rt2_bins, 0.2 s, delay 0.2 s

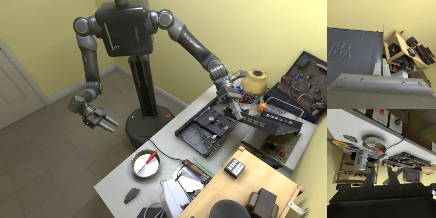R 599 -50 191, 33 79 -51, -94 27 -19, 35. L 680 506 316, 89 25 -39, 44 -69 57, 2. Camera 1127 253 846, -70 -6 -72, 0 100 -9

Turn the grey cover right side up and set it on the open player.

0 128 128 128 128 128 128 174 110 138 154 111 117 126 255
